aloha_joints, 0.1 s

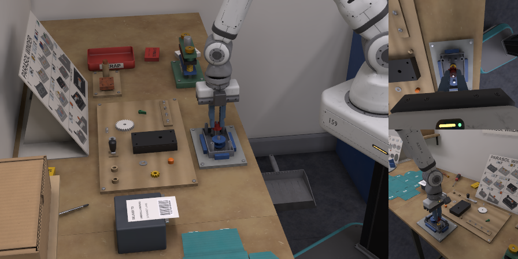R joints 44 36 125 0 19 -106, 361 -290 65, -1 0 -100, -88 47 1, 15. Torso joints 525. Base. Camera 1316 889 1020, -50 -67 -54, -80 60 0
[0.764, 0.627, 2.190, -0.007, 0.331, -1.842, 0.14, 0.525, 0.000, 0.000, 0.000]

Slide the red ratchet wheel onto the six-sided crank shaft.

[0.764, 0.669, 2.185, -0.008, 0.292, -1.841, 0.10, 0.525, 0.000, 0.000, 0.000]
